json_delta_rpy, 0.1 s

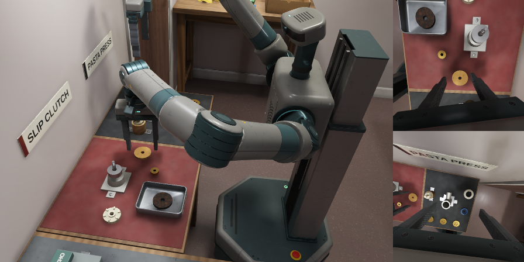R 613 -39 251, 0 0 -100, 0 -100 0, 128. L 555 262 49, -1 0 -100, 99 13 -1, 74. Base. Camera 330 1034 770, 5 -77 -64, -99 -10 4

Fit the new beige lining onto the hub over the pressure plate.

{"left": {"position": {"x": 0.3, "y": -0.3, "z": -0.2}}}
